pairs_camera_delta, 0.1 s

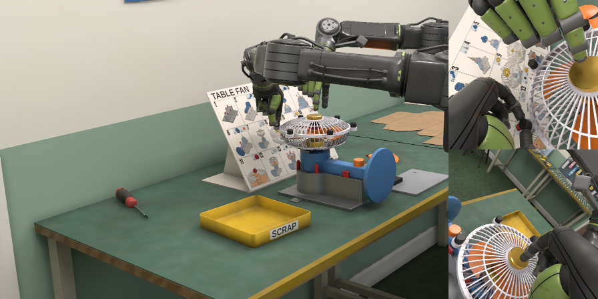R 253 -120 1712, -1 99 12, -44 10 -89, 48, tips 15 -1 124, 17 80 127, 7 44 74, -10 40 66, -21 40 59. L 136 -61 1713, 5 97 25, -26 26 -93, 6, tips 19 -31 106, 18 -60 108, 6 -45 62, -10 -43 56, -22 -42 51. Base. Camera 557, -5 -97 -25

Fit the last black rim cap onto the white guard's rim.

R: position x=+0 y=-14 z=-5 rotation rx=+0.4 ry=+0.0 rz=-0.2 grip=+5 thumb thumb_x=+0 thumb_y=+0 thumb_z=+0 index index_x=-2 index_y=+12 index_z=-2 middle middle_x=+0 middle_y=+0 middle_z=-1 ring ring_x=+0 ring_y=+1 ring_z=-1 little little_x=+0 little_y=+0 little_z=+0 | L: position x=-3 y=-18 z=-11 rotation rx=+0.0 ry=-0.5 rz=-0.1 grip=+18 thumb thumb_x=-2 thumb_y=+12 thumb_z=+1 index index_x=-2 index_y=-14 index_z=+0 middle middle_x=+0 middle_y=+1 middle_z=+5 ring ring_x=+0 ring_y=+2 ring_z=+4 little little_x=+0 little_y=+2 little_z=+3 | base forward=+0 left=+0 turn_left=+0.0
